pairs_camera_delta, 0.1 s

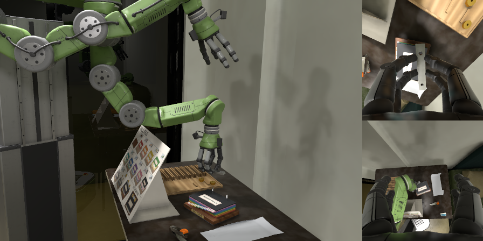R 133 -205 1038, 49 79 37, 31 24 -92, 126, tips 18 -74 147, 18 74 147, -18 74 147, -18 -74 147. L 116 194 1233, -2 98 19, 68 -13 72, 12, tips 19 10 146, 18 -18 146, -18 -16 146, -18 12 146. Base. Camera 578, 2 -98 -20

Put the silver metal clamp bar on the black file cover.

R: position x=+0 y=+0 z=+0 thumb thumb_x=+0 thumb_y=+0 thumb_z=+0 index index_x=+0 index_y=+0 index_z=+0 middle middle_x=+0 middle_y=+0 middle_z=+0 ring ring_x=+0 ring_y=+0 ring_z=+0 | L: position x=+4 y=+10 z=-9 rotation rx=+0.3 ry=+2.4 rz=+0.9 grip=-12 thumb thumb_x=+0 thumb_y=-19 thumb_z=-9 index index_x=+0 index_y=+28 index_z=-12 middle middle_x=+0 middle_y=+31 middle_z=-16 ring ring_x=+0 ring_y=-28 ring_z=-15 | base forward=+0 left=+0 turn_left=+0.0
